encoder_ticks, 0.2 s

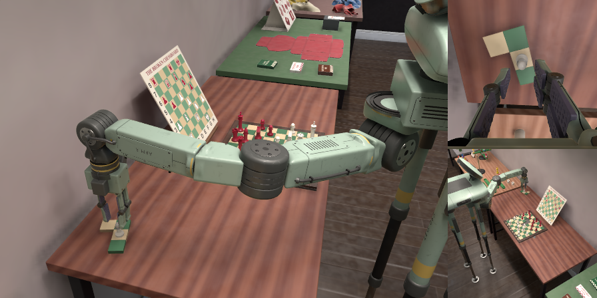R joints -47 97 90 57 85 94 80, 853 212 79, -1 0 -100, -100 0 1, 35. Torso joints 618. Base. Camera 432 868 731, 18 -83 -53, -98 -22 1
1510,3147,3067,2696,3011,3120,2962,35,618,0,0,2048

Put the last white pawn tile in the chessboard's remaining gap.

1510,3144,3069,2698,3013,3117,2961,35,618,0,0,2048
